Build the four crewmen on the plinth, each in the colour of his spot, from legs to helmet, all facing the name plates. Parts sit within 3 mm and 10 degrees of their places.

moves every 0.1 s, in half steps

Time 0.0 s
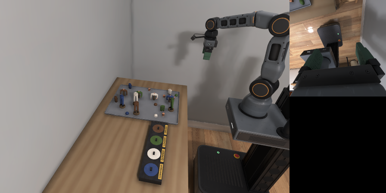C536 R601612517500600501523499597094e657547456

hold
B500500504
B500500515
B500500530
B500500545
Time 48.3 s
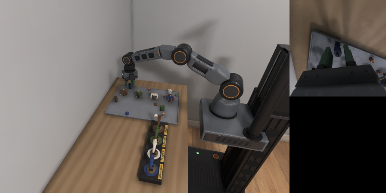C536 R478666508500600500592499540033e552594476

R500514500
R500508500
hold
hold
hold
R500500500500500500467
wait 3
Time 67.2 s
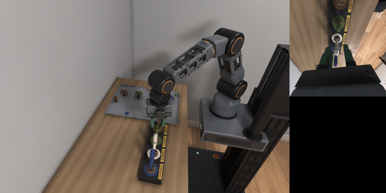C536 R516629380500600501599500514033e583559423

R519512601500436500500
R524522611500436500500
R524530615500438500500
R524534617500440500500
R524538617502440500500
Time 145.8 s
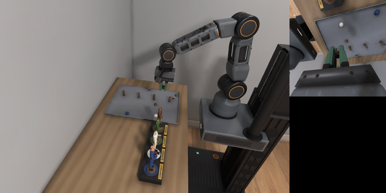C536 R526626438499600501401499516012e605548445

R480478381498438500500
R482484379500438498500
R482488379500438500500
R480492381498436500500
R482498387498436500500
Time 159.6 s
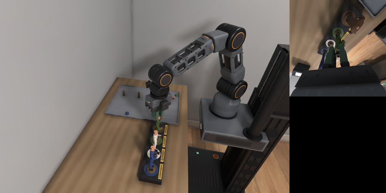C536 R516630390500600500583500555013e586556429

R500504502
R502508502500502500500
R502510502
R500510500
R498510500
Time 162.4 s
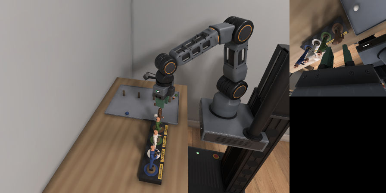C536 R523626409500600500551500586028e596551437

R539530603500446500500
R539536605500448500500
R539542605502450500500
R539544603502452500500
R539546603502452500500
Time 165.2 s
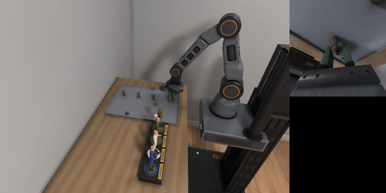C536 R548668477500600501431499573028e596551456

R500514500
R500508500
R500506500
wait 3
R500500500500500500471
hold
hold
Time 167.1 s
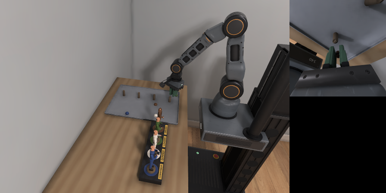C536 R548658476499600501432499573012e603548453

R479412455500534498500
R466420429500546500500
R459432411498548500500
R457442401498548500500
R455452397498546500500
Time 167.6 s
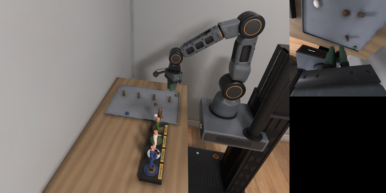C536 R540637456500600502466499594012e613547447

R453460393498544500500
R451466392498544500500
R451472392498546500500
R450476390498548500500
R453484393500550500500
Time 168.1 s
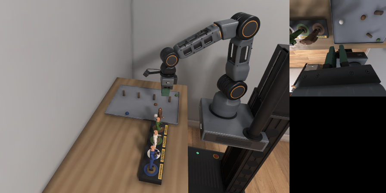C536 R527628427500600501508499600012e604548444

R459492405500550500500
R468500425498544500500
R476508447498536500500
R485516466500524500500
R493518484
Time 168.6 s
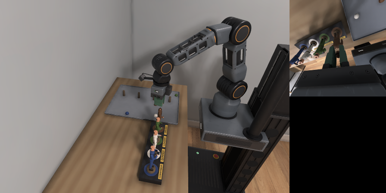C536 R519628409501600501543499590012e593551437

R498514496
hold
hold
hold
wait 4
R498506502498502500500
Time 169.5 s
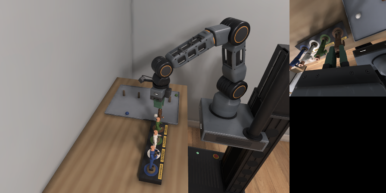C536 R519630408500600501544499590012e593552437

R498510502
R500512502
R500510500
R500510500
R500508500
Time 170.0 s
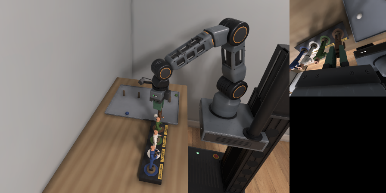C536 R518633408500600500545500589012e592552437

R500506500
R500506500
R500506502
R500504502
hold
R500502500
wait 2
R500502500500500500522
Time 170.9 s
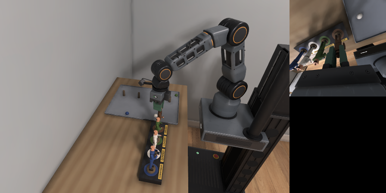C536 R519634408500600500545500589012e591552436

hold
hold
hold
hold
hold
hold
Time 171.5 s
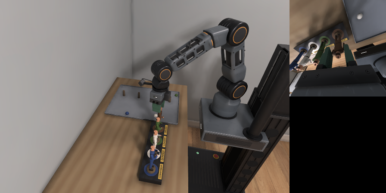C536 R519634408500600500545500589034e591552436

hold
R500490500
R500472500
R498466502500504500500
R494472506500508500500
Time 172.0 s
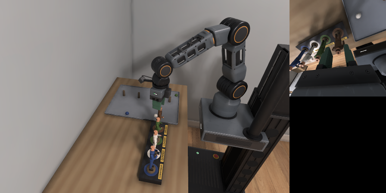C536 R518629408500600500546500589034e593552437

R480486515500518500500
R467506527500530500500
R451528542500542500500
R434544556500550500500
R422556565500550500500
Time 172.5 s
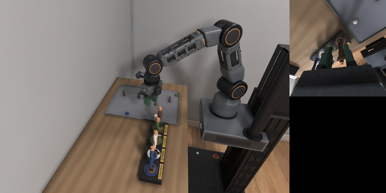C536 R507633418500600500572500570034e584555438

R422564567500546500500
R424568566502546502500
R426570564502546502500
R430572560502546502500
R438568552500546502500
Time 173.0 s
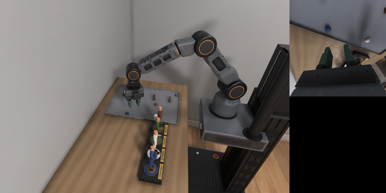C536 R486652435500600500595499532034e564569442

R451562542500542502500
R465554529500532500500
R479542519500522500500
R490528506
R498516500502502502500
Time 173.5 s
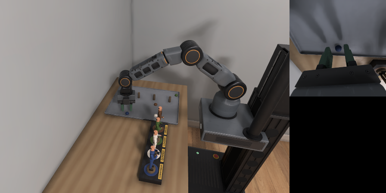C536 R478665442500600500600500506034e554580445

hold
hold
hold
hold
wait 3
R500506502
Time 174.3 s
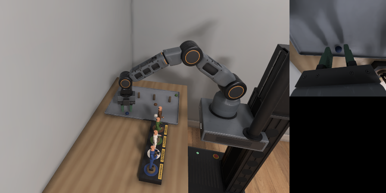C536 R478666442500600501600500506034e554580445

R502512502
R502514500
R500514500
R500512500
R500510500498500500500
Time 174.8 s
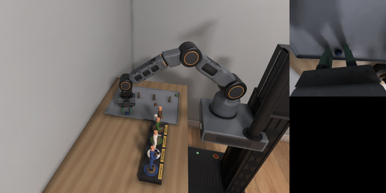C536 R478669442500600501600500506034e553581445

R500508500
R500506500
hold
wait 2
R500500502500500500465
hold
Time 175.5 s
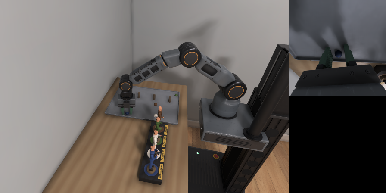C536 R478670442500600500600500506034e553582445

hold
hold
hold
hold
hold
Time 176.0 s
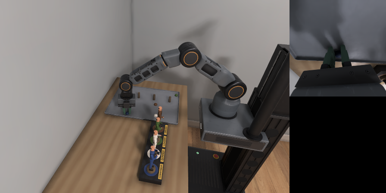C536 R478670443500600500600500506019e553582445

hold
R500490498
R502470496
R507450480
R515438454
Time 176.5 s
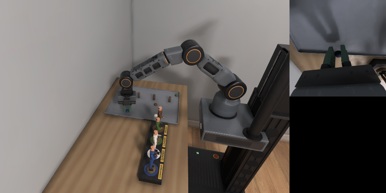C536 R479663439500600500600500506018e555579444

R524432429
R529434417
R533438407
R535442401
R535446399
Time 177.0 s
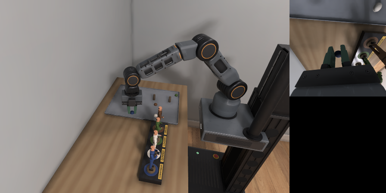C536 R488645414499600500600501506018e565569435

R533450399
R535454397
R537456395
R537458395
R537458393
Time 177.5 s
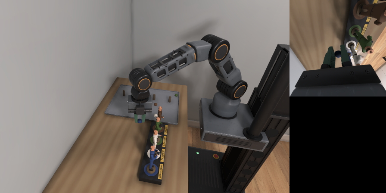C536 R498632385499600500600501506018e572566425

R537462393
R535466395
R533472403
R531478413
R526486427
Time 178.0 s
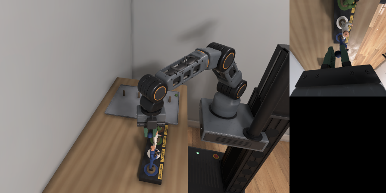C536 R508624359499600500600501506018e574570413

R518498443
R511506466
R506512486
R502512498
R500508500
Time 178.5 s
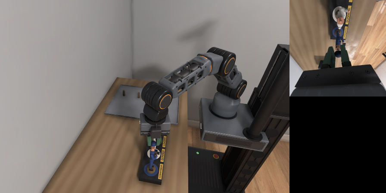C536 R510626352500600500600500506018e574574408

hold
hold
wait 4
R498504502502500498500
R498508504504500498500
R498512502
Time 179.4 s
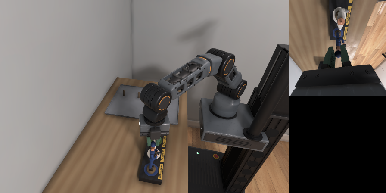C536 R510627352500600501600499506018e573575408

R500510500
R502508500
R500508500
R500506500
R500506500
